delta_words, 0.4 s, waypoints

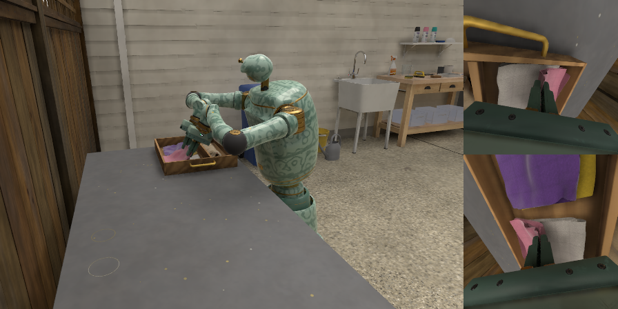R -228 490 1502, -43 88 -23, 83 48 28, 3. L -192 490 1401, -48 87 -8, -83 -48 -28, 4. Base. Camera 563, 0 33 94, 100 0 0

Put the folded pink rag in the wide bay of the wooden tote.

R right 19 down 13 away 6 tipleft 1 open 1 L right 20 down 12 away 7 tipleft 1 close 1 B500501500
